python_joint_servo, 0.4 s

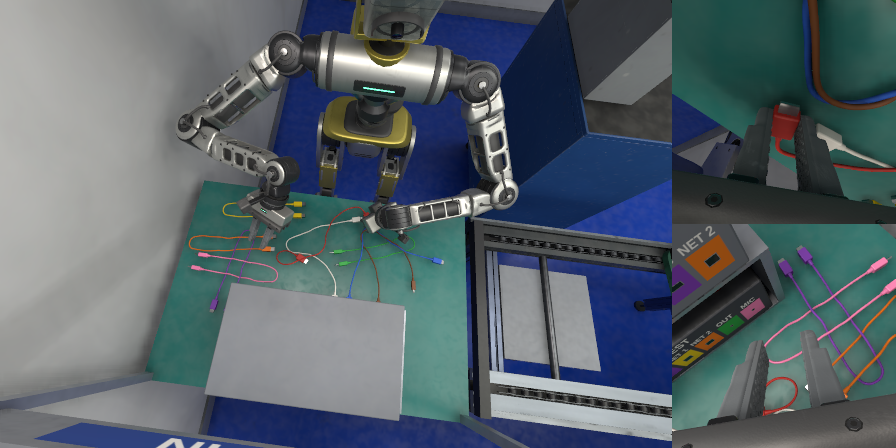R joints 49 51 -56 129 29 -104 83, 450 -245 194, 58 -28 -77, -43 -90 0, 27. L joints 39 33 -71 110 71 -84 109, 269 49 20, -32 -28 -90, 66 -75 0, 19. Torso joints 456. Base. Camera 667 -42 971, -35 -1 -94, -14 99 4
right.servo_j([0.858, 0.882, -0.986, 2.256, 0.506, -1.817, 1.448])
right.gripper.move(0.027)
left.servo_j([0.686, 0.583, -1.246, 1.922, 1.244, -1.459, 1.904])
left.gripper.move(0.019)
torso.move(0.456)
base.move(0.000, 0.000, 0.000)

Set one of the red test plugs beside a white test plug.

left.servo_j([0.691, 0.586, -1.241, 1.926, 1.252, -1.465, 1.905])
left.gripper.move(0.034)
